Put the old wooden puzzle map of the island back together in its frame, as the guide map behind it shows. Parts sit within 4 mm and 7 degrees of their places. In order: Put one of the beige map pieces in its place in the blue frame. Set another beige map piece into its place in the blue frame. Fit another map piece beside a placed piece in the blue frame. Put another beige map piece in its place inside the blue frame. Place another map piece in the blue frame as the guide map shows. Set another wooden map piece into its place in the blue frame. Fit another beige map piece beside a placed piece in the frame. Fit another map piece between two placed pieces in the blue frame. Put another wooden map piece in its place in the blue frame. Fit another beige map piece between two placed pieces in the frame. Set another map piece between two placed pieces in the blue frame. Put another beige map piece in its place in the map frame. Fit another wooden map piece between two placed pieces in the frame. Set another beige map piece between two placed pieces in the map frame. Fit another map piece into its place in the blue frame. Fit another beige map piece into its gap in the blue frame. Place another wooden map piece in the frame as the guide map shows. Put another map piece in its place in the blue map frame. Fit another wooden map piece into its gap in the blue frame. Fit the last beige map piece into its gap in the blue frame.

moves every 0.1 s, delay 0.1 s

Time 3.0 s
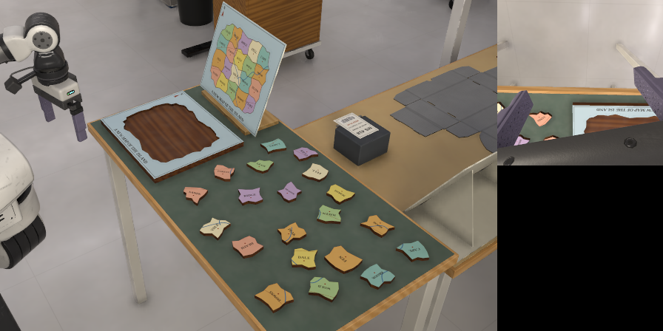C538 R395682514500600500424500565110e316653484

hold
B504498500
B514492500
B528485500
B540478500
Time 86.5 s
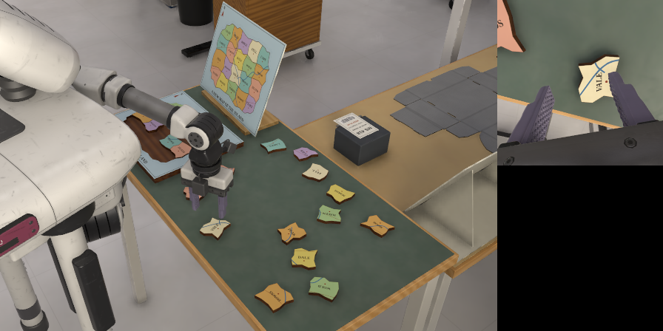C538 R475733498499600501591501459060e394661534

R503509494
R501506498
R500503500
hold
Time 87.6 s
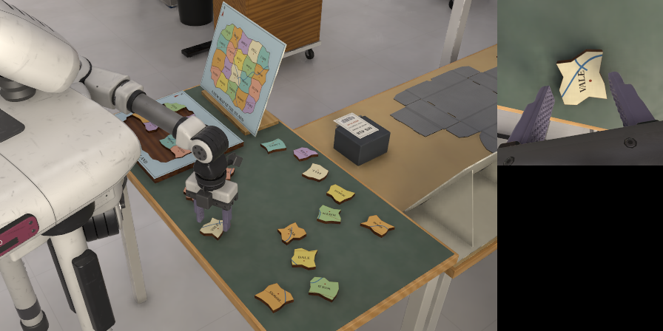C538 R477737494499600500590501456060e399663536

R500504500
R500504500
R500504500
R500505500
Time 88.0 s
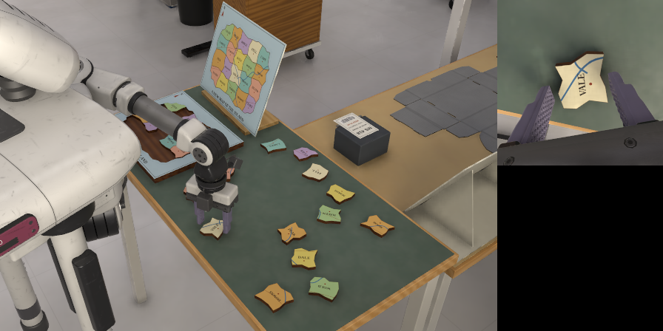C538 R477739494499600500590501456060e400663536

R500504500
R500503500
R500502500
hold
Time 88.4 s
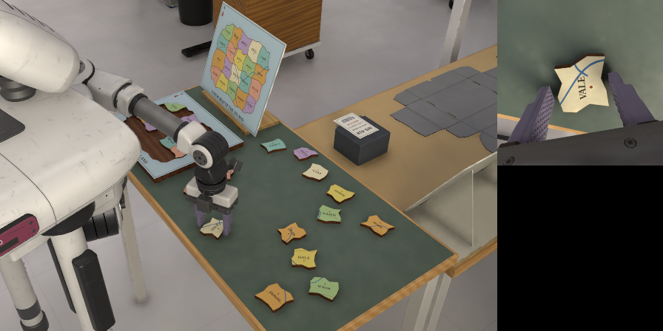C538 R477741494499600500590501456060e400664536

hold
R500500500501499500481
hold
R500500500500500500500
hold
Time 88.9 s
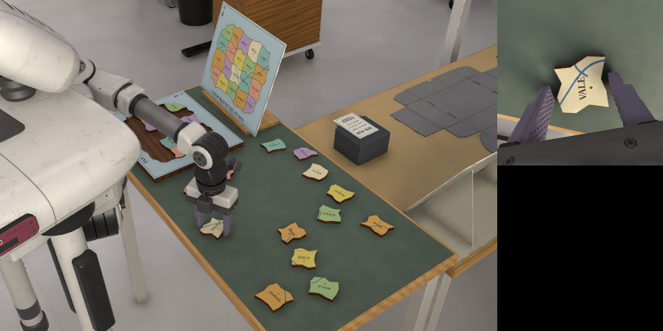C538 R477741494499600501590501457060e400664536

hold
hold
hold
hold
R500496500
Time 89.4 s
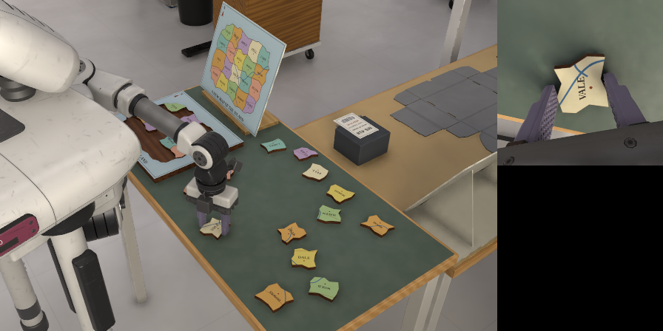C538 R477741494499600500590501457051e400664536

R500491500
R499484502500501500500
R497480506500504500500
R493478516500510500500
